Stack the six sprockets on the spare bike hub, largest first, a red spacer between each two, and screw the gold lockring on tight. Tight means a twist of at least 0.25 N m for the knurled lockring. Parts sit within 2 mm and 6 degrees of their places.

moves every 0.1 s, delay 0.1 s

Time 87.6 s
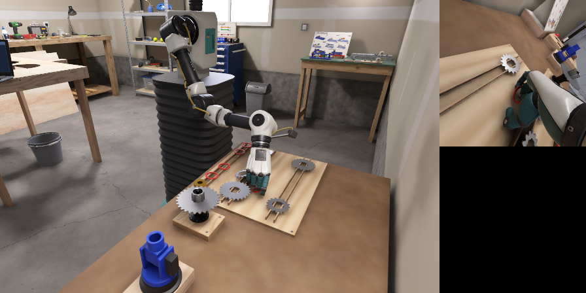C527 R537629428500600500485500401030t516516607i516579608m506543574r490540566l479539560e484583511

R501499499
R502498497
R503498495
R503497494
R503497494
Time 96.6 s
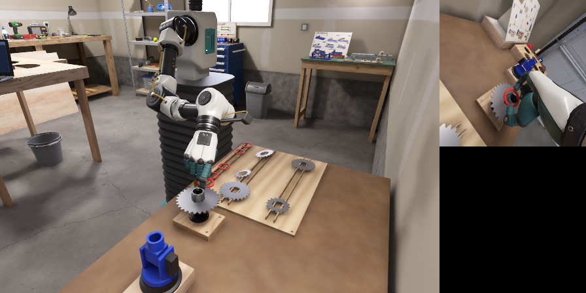C527 R491601393489599490487489402024t516520607i517573608m506545564r490543557l478542552e450570487

R487504493506501505500
R491502496
hold
hold
hold
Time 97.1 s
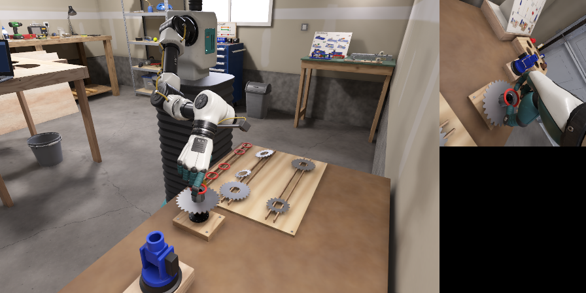C527 R487602391483599498486496401024t516520607i517573608m506545563r490543556l478542551e454567484

hold
R500501502499500501500
R500503503499500502500
R500504503499500502500
R500503502
R499502501
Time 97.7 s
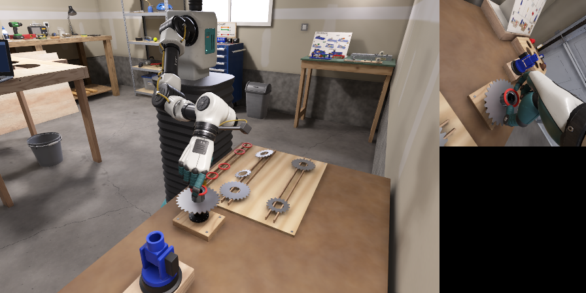C527 R487604391481598497486494401024t516520607i517573608m506545563r490543556l478542551e455568485

R499501501
R498500502
R498499502
R497498502
R497498502
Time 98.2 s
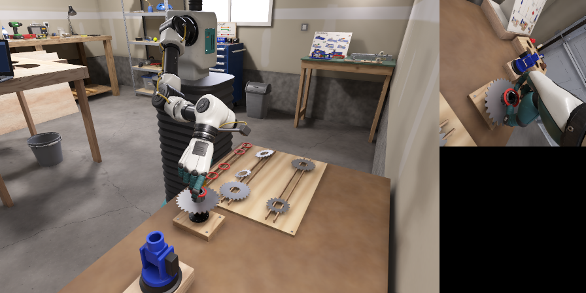C527 R486605391481598497486494401024t516520607i517573608m506545563r490543556l478542551e455569485

R497499502499500497500
R498499502499500493500
R498499502498500490500
R499499502499500490500
R500500502499500493500
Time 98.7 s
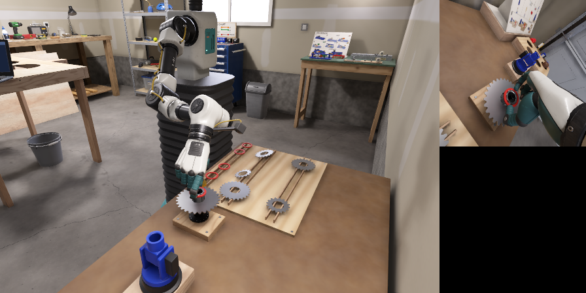C527 R486606391492600495485494401024t517520607i517573608m506545563r490543556l478542551e447568485

R501500502
R501501502
R501501501
hold
hold
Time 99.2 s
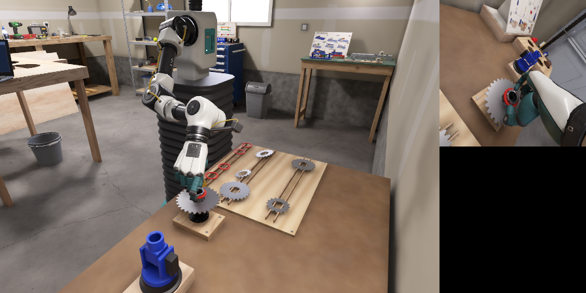C527 R486607391494600495485494401024t517520607i517573608m506545563r490543556l478542551e446568485

R500498502
hold
hold
Rt500503499i500497499
Rt501500500i500499500
Rt500498500i500502500
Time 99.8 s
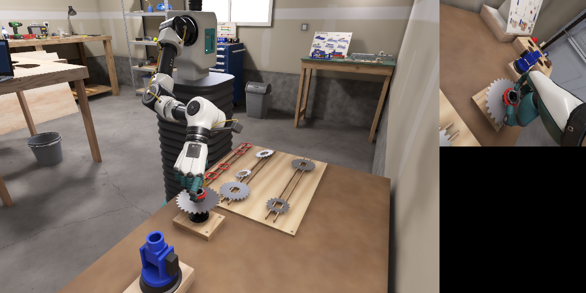C527 R486607391494600495485494401024t517520607i517574608m506545563r490543556l478542551e446568485

Rt498496501i500504500
Rt499495501i500505500
Rt499496500m500499504r500499502l500498502
Ri499501500m500499507r500497504l500499503
Rm500498508r500498506l501498506
